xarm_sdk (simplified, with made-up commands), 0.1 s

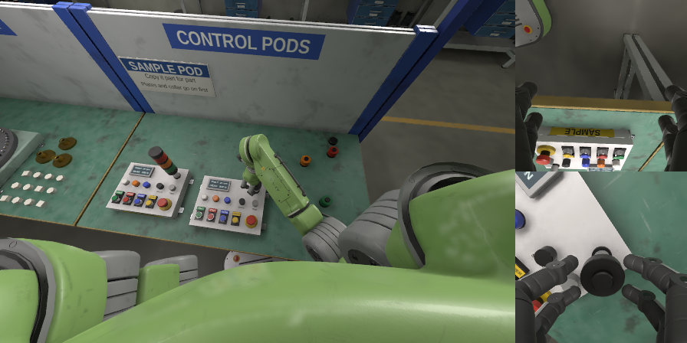R 380 -54 121, 1 0 -100, 62 -79 0, 46, tips 19 -31 147, 18 31 146, -18 31 147, -18 -31 146. L 151 576 124, 31 -9 -95, 28 96 0, 126, tips 18 74 147, 18 -74 147, -18 -74 147, -18 74 147. Base. Head -10 62. Camera 94 -9 778, 46 -8 -88, -18 -98 0
right.set_servo_cartesian([379.5, -53.6, 120.7, 179.7, -0.3, 38.0])
right.set_gripper_position(308)
right.move_thumb(18.6, -30.6, 146.9)
right.move_index(18.4, 31.1, 146.4)
right.move_middle(-18.4, 30.7, 146.9)
right.move_ring(-18.4, -31.0, 146.1)
left.set_servo_cartesian([150.8, 575.8, 124.2, -180.0, 19.0, 163.9])
left.set_gripper_position(850)
left.move_thumb(18.4, 74.0, 146.6)
left.move_index(18.4, -74.1, 146.5)
left.move_middle(-18.4, -74.1, 146.5)
left.move_ring(-18.4, 74.1, 146.5)
base.move(0.0, 0.0, 0.0)
head.move(-10.1, 62.0)

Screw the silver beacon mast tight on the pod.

right.set_servo_cartesian([379.8, -54.5, 120.2, 179.7, -0.3, 37.7])
right.set_gripper_position(285)
right.move_thumb(18.6, -27.6, 146.9)
right.move_index(18.4, 29.1, 147.3)
right.move_middle(-18.4, 27.7, 146.9)
right.move_ring(-18.4, -29.0, 147.1)
